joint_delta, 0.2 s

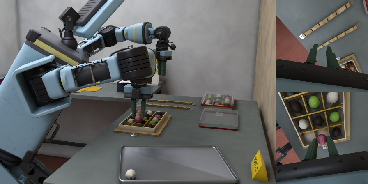R joints 141 33 -102 121 -77 80 19, 410 -110 67, 0 0 -100, 91 -40 0, 26. L joints 151 40 -113 76 -67 93 53, 590 305 172, 0 0 -100, 35 -94 0, 25. Torso joints 346. Base. Camera 221 -1430 458, 14 97 -22, 99 -14 1

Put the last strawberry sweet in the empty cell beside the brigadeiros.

R491501494504487494504499
